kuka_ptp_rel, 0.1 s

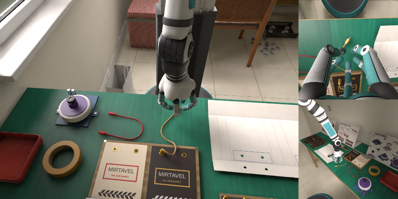R joints 18 55 107 10 26 -52, 489 -117 72, -9 10 -99, 90 43 -4, 30, tips 0 -23 147, 22 -7 147, 13 18 147, -14 18 146, -22 -7 147. Torso joints 854. Base. Camera 929 -216 615, -66 1 -76, 5 100 -3

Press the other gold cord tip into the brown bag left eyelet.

PTP_REL {A1 0.10, A2 0.94, A3 0.31, A4 0.48, A5 -1.23, A6 -0.62}
GRIP(30.1)
